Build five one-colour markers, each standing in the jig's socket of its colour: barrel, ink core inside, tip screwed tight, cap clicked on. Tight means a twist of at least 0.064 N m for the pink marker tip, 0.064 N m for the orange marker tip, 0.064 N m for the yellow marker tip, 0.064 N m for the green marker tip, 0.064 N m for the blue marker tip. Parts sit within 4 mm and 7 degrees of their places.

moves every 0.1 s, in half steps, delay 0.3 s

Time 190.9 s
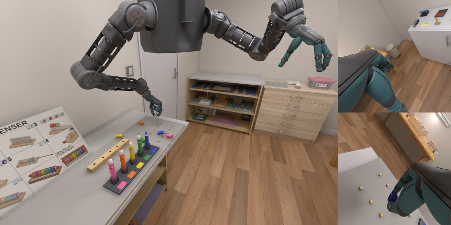C526 R475612478495596471599500485008t515531624i515562625m507545563r490543557e406534422 L618522395499600500443500582096t515512623i521394624m504394625r487393622e633514492

R488478412446502509500
R490478408446502509500
R488478407448502507500t500509498i501490497
R488478404449502509500t500505499i501494498e504496479
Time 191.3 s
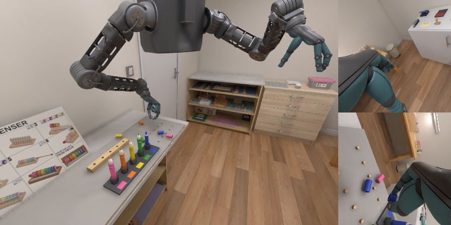C526 R472606458489577437599500483007t515532624i516563625m507545563r490544556e406533422 L618522395500600500443500583096t515512623i521394624m504394625r487393622e633515492

R488480407455502509500t500504499i500495498m500500501r500499500
R490482411462502507500m500499502r500499501
R490492425469502506500i500495499r500499502
R491504438475500506500m500499502
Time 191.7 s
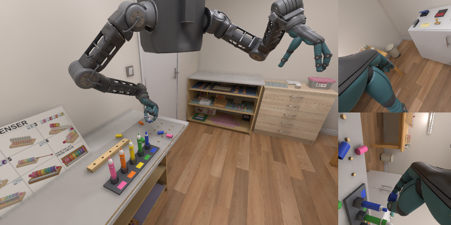C526 R469601438485550415598500482008t515531624i516563625m507545563r490543556e406532418 L618522395500600500443500583096t515512623i521394624m504394625r487393622e633514492

R494516458482500504500
R496522476490500501500
R500518492
hold
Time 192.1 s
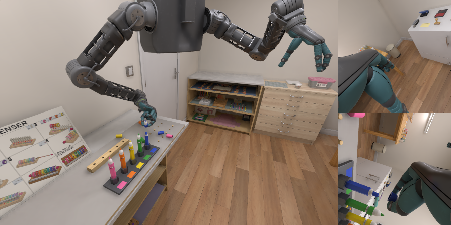C526 R467600424483533407598501482008t515531624i515563625m507544565r490542558e406531415 L618522395500600500443500582096t515512623i521394624m504394625r487393622e633514492

R500502500
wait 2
R499504501499500504500
R500510500497498509500
R500514500496498513500
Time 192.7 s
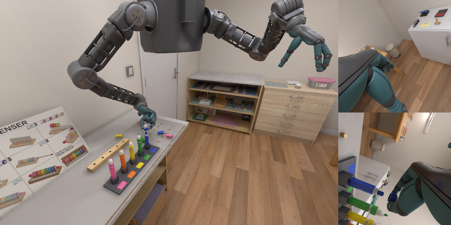C526 R467603423483531407598500482008t515531624i515563625m507544565r490542558e407532416 L618522395500600500443500582096t515512623i521394624m504394625r487393622e633514492

R500516500496498513500
R500518500499498510500
R501520499501498504500
R503520497
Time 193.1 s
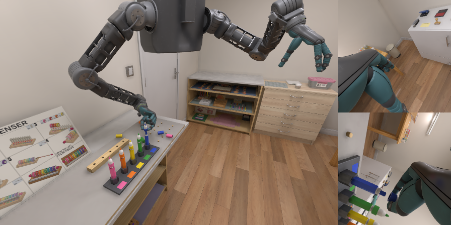C526 R467604423481528406598506483008t515531624i515563625m507544565r490542558e408533417 L618522395500600500443500582096t515512623i521394624m504394625r487393622e633514492

R501516499
R500510500501500501500
R500506500
R499504501
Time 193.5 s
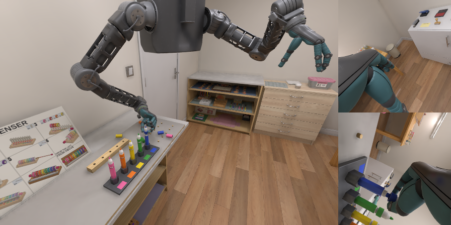C526 R467609423482528406598509484008t515531624i515563625m507544565r490542558e409534417 L618522395500600500443500582096t515512623i521394624m504394625r487393622e633514492

R499502504
R499502504496500499500e508506500
R499502504493500496500
R500504503489500494500
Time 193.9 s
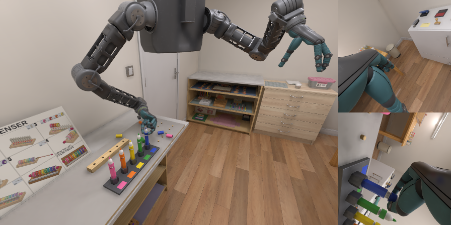C526 R467610423482528406598510484008t515531624i515563625m507544565r490542558e409535418 L618522395500600500443500583096t515512623i521394624m504394625r487393622e633514492

R499506504484502496500e507516524
R501506501483502494500
R500504500483502494500e506514528
R499502499487500496500t500505499i501493498r500500501
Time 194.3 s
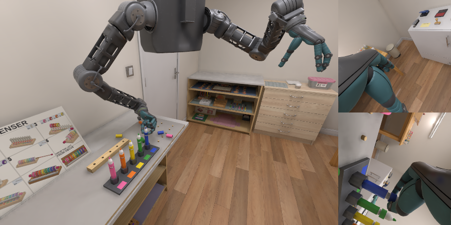C526 R467610424482523404598506483008t515531624i515563625m507544565r490542558e411537420 L618522395499600500443500582096t515512623i521394624m504394625r487393622e633514492

Rt500504499i501495499
hold
hold
R500500500500502500500t500503499i500497499
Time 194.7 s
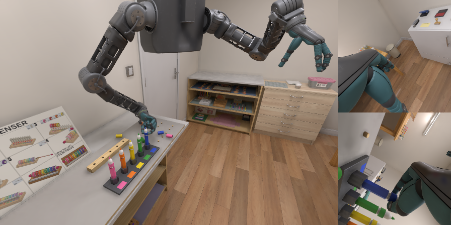C526 R467610424482513403598501482008t515531624i515563625m507544565r490542558e412539424 L618522395500600500443500582096t515512623i521394624m504394625r487393622e633514492

R500500500500504500500t500501500i500499500e496500516
R501500501500506500500t500498500i500502500e493498521
R501498501500506500500t500496500i500504500e492498520
R503490506t500494500i500506500m500500501r500499501e489494517
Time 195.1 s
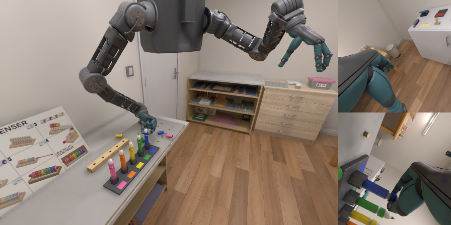C526 R467610424481513403598501481008t515531624i515564625m507544565r490542559e412539425 L618522395500600500443500583096t515512623i521394624m504394625r487393622e633514492

R503476514500500500500t500494500m500499505r500498504e480488520
R503454523500498500500m500500506r500499505e468476524
R503432525m499500506r500499505e462468516
R502414524500496500500m499500504
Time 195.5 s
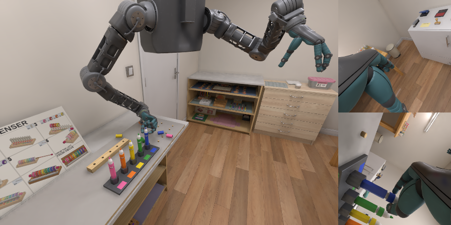C526 R467608425478513403598501478016t515525624i515569625m507543567r490541560e410538429 L618522395499600500443500583096t515512623i521394624m504394625r487393622e633514492

R502406518r500499502e462458493
R501412510500496500500m500500502e462458499
R501426507r500500501
R500446503497498500500
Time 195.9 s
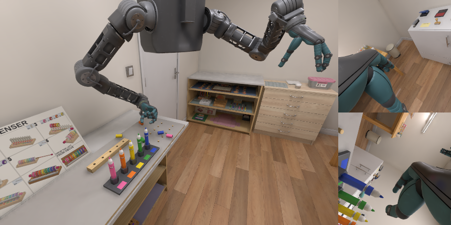C526 R468592430480514403598501480019t515523624i515571626m506543573r490540565e402531430 L618522395499600500443500582096t515512623i521394624m504394625r487393622e633514492

R501464501497498500500
R500482500
hold
hold
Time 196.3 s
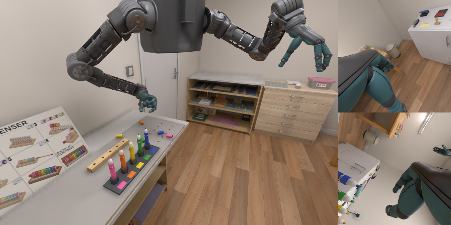C526 R468580431482514403598501482019t515523624i515571626m506543574r490540566e397525429 L618522395499600500443500582096t515512623i521394624m504394625r487393622e633514492

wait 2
R506500500
R513500499501500499500
R523500497501500496500e503506511
R530500496503500494500e503506517
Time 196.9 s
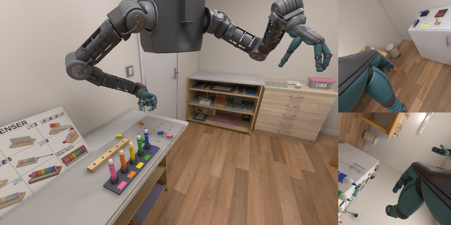C526 R468579431482513403598501482019t515523624i515571626m506543574r490540566e397525429 L618522395500600500443500583096t515512623i521394624m504394625r487393622e633514492

R537500494501500493500e504508521
R545500491501498493500e506512525
R552500487501498493500e507512530
R558498481503500491500e509514537
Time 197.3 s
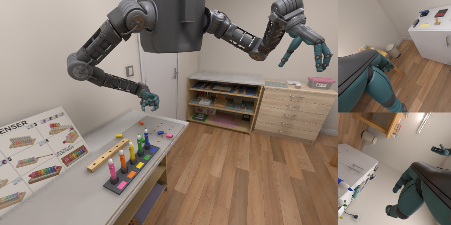C526 R473579430482515403598499482019t515523624i515571626m506543574r490540566e398526432 L618522395499600500443500583096t515512623i521394624m504394625r487393622e633514492

R562496477503500491500e510512541
R563494473503500491500e512514545
R562492466500500492500e512512548
R559490457500500492500e513510552
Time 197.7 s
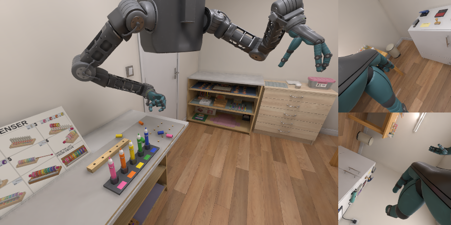C526 R484579427483517403598493482019t515523624i515571626m506543574r490540566e400529440 L618522395500600500443500582096t515512623i521394624m504394625r487393622e633514492

R553490452500500494500e515506556
R546490445500502497500e517504562
R536492438499502499500e520502565
R524492431499502501500e520498568
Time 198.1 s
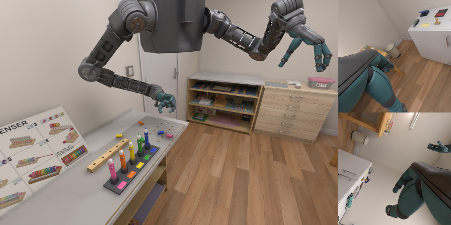C526 R497578419484518403598488481019t515523624i515571626m506543574r490540566e403531451 L618522395500600500443500582096t515512623i521394624m504394625r487393622e633514492

R508496426499504504500e522496569
R492500425500504508500e525492572
R474506424500504511500e527486575
R454510424500506517500e529480576
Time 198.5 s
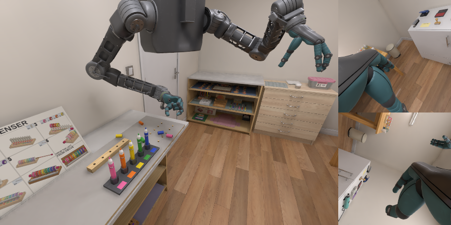C526 R504576406482517403597488479019t515523624i515571626m506543574r490540566e407532465 L618522395499600500443500582096t515512623i521394624m504394625r487393622e633514492

R434516430504506521500e533476575
R418522435507506524500e530472569
R401530438510504521500e526474556
R391536434513502515500e519484535
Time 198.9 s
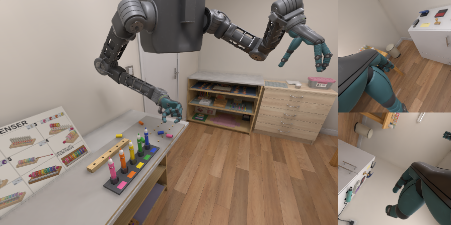C526 R497578390476516404597498475019t515523624i515571626m506543574r490540566e413528480 L618522395499600500444500583096t515512623i521394624m504394625r487393622e633514492

R382542429517502508500e507496513
R376538423520502500500e497504494
R369532422523506494500e493508484
R358524425525512491500
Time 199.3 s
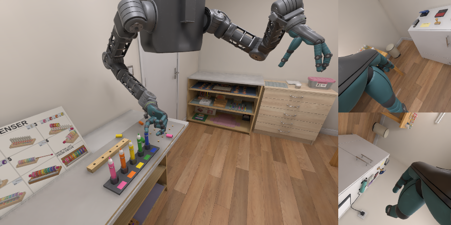C526 R476585377472520406596513474019t515523624i515571626m506543574r490540566e417525487 L618522395499600500443500582096t515512623i521394624m504394625r487393622e633514492

R351512432525518491500
R347500442525522491500e497510486
R344492453528526489500e501512487
R343492466532530484500e496510482
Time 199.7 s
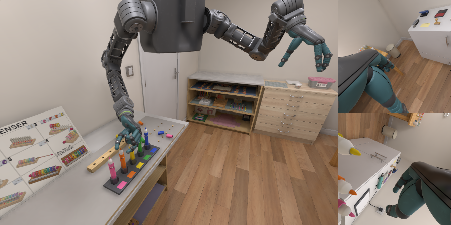C526 R448591362468536412595514471019t515523624i515571626m506543574r490540566e413525483 L618522395500600500443500582096t515512623i521394624m504394625r487393622e633514492

R343496480537534477500e486506475
R353500495539538469500e479502470
R373496504539538463500e476500465
R393490509539536460500e474498463
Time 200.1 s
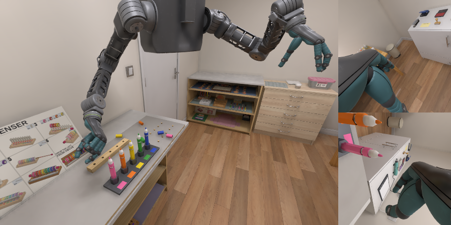C526 R415591353457556429589513456019t515523624i515571626m506543574r490540566e411526479 L618522395499600500443500583096t515512623i521394624m504394625r487393622e633514492

R411484510537534460500e474496463
R425474510531534460500e474494463
R438466509527532462500e476490468
R445462510524528464500e477490469
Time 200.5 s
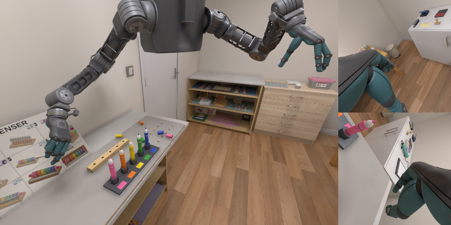C526 R390591355461583460577505436019t515523624i515571626m506543574r490540566e405526471 L618522395499600500443500583096t515512623i521394624m504394625r487393622e633514492

R453460510522524469500e480490472
R459460513518522473500e483490477
R465462513515518476500e484490482
R469468514514514480500e487490485
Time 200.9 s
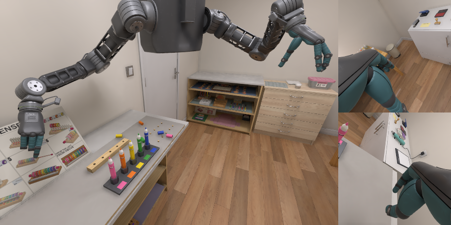C526 R378584358480596483562500422019t515523624i515571626m506543574r490540566e401524465 L618522395499600500443500583096t515512623i521394624m504394625r487393622e633514492

R473470510511512486500e489492486
R479476510508510489500e491492492
R485482510506506491500e493494493
R489486506504504496500e496496496
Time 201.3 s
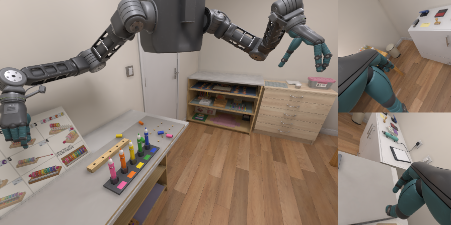C526 R372577361494600496552499414019t515523624i515571626m506543574r490540566e398522462 L618522395499600500443500583096t515512623i521394624m504394625r487393622e633514492

R494494503503502497500
hold
hold
hold
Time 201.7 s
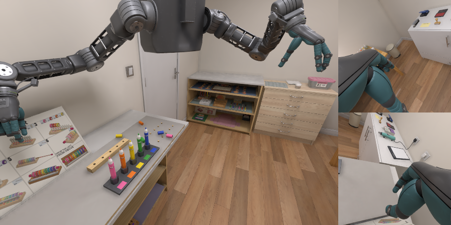C526 R369573363500600500548500412019t515523624i515571626m506543574r490540566e397521461 L618522395499600500443500582096t515512623i521394624m504394625r487393622e633514492

B498502503
B494511513
B487523528
B480537543
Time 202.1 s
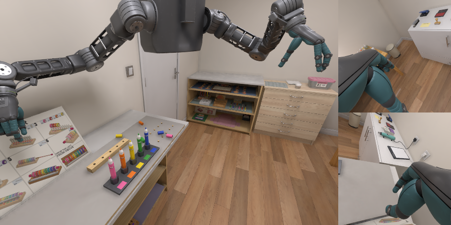C526 R369573363500600500548500412019t515523624i515571626m506543574r490540566e397521461 L618522395500600500443500582096t515512623i521394624m504394625r487393622e633514493

B476547554
B475555562
R501500502 B476558565
B479557563
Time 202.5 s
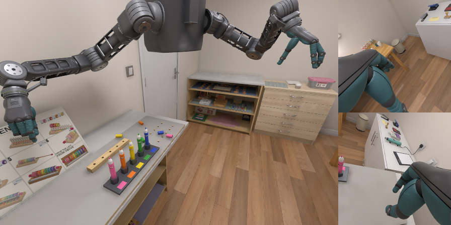C526 R390573362500600500557500418019t515523624i515571626m506543574r490540566e407521462 L634522421500600500435500576096t515512623i521394624m504394625r487393622e638514520

B483552556
B489543546
B494530533
B497515517
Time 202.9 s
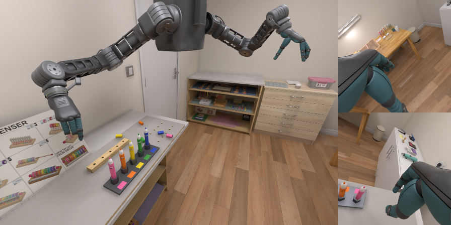C526 R427573365500600500571500429019t515523624i515571626m506543574r490540566e426521466 L656522466500600500422500563096t515512623i521394624m504394625r487393622e643514564

hold
hold
hold
hold
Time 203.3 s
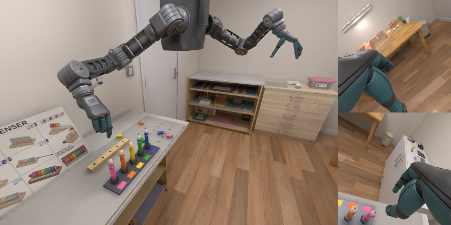C526 R440573367500600500575500434019t515523624i515571626m506543574r490540566e433521468 L663522482499600500419500558096t515512623i521394624m504394625r487393622e644514579

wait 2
Rt500498501i500503501m500500502
Rt500489502i501513502m499500514
Rt500477501i504523501m498516536
Rt500471499i506527499m498548547
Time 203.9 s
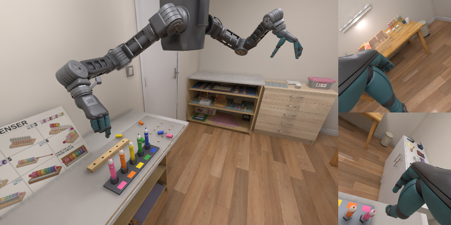C526 R440573367500600500575500434020t515523624i515571626m506543574r490540566e433521468 L663522482500600500419500558096t515512623i521394624m504394625r487393622e644514578

Rt500475497i505520497m499560534
Ri505512497m502542513
Rm502523501
hold
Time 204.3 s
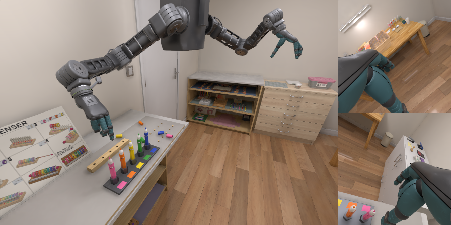C526 R440573367500600500575500434084t515493625i521600626m504584624r490540566e433521468 L663522482500600500419500558096t515512623i521394624m504394625r487393622e644514578

Rt500502501i500498501m501497500
R500504500500494500500t500512501i500484501m500489499e506508495
R500510500500486500500m500489500e516520486
R500516500500478500500t500513501m500488500e516520477
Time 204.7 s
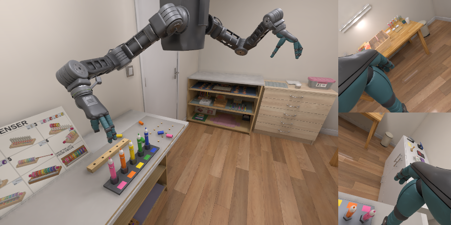C526 R440573367500600500575500434096t515488623i524605624m506605625r490540566e433521468 L663522482500600500419500558096t515512623i521394624m504394625r487393622e644514578

R500522500500470500500i500490499m500487500
R500524500500464500500t500505499i500488500m500488500
R502524499500464500500t500509499i500487500m500488500
R502524499500464500500t500510499i500488500m500488500
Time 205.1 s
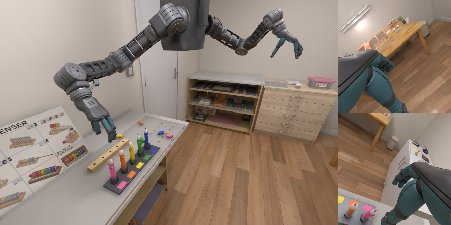C526 R440576367500600500584500445070t515503625i524587625m506588625r490540566e435524464 L663522482500600500419500558096t515512623i521394624m504394625r487393622e644514578

R500526500498464501500t500510500i500495500m500493500
R500526500498464501500t500511500i500496500m500495500
R500528500500464500500t500502500i500499500m500499500
R502528499500464500500t501500500m500499500
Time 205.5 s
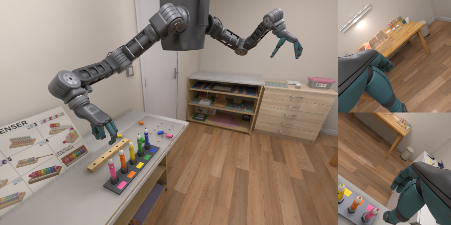C526 R440581367500600500595500469045t515513624i524572625m506574625r490540566e436523456 L663522482500600500419500558096t515512623i521394624m504394625r487393622e644514578

R500526500500466500500t500504500i500499500m500499500
R500528500501466502500t500505500
R500530500501466502500t500505500
R502532499500466500500t500503500i500498500m500497500
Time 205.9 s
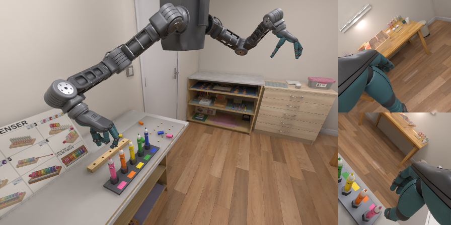C526 R440587367500600500600500494040t515517624i524571625m506572625r490540566e437522448 L663522482500600500419500558096t515512623i521394624m504394625r487393622e644514578

R502532499500466500500t500501500i500500501m500499500e511488457
R500536500498468501500t500501500i500501500e511486457
R500540500498472501500i500501500m500501500
R501550502500482500500
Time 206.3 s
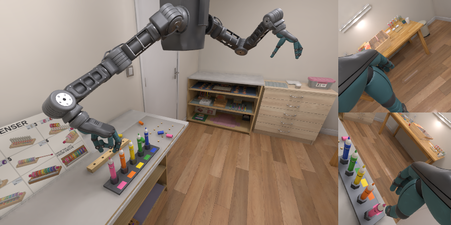C526 R440593367500600500598499518033t515522624i524570625m506570625r490540566e439520439 L663522482500600500419500558096t515512623i521394624m504394625r487393622e644514578

R502556499
R499554498
R499542498
R500524500
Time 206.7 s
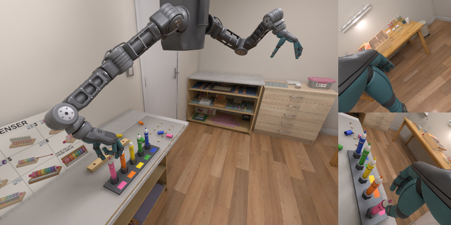C526 R440603367500600500595500532033t515523624i524571625m506571625r490540566e444521431 L663522482500600500419500558096t515512623i521394624m504394625r487393622e644514579

hold
R500502500
hold
hold
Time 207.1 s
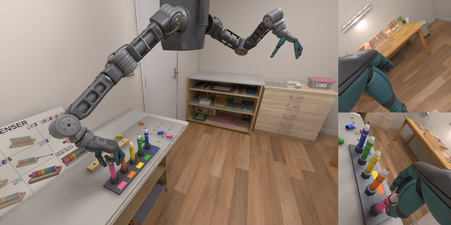C526 R440609367500600500595500532033t515523624i524571625m506571625r490540566e448522428 L663522482500600500419500558096t515512623i521394624m504394625r487393622e644514579

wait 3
R499500498
hold
R499500498
hold
hold
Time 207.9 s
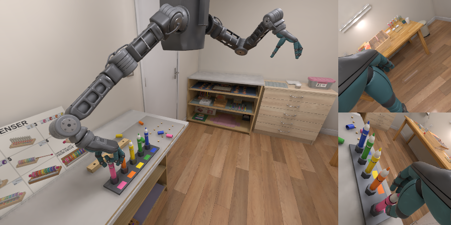C526 R440609367500600500595500532033t515523624i524571625m506571625r490540566e449522427 L663522482500600500419500558096t515512623i521394624m504394625r487393622e644514579

R499502498500502500500t500505500i500495500m500495500
R497502499500504500500
R497502499500504500500t500505500i500495500m500495500
R498500501500504500500t500504500i500495500m500495500
R500500500500504500500t500504500i500495500m500495500
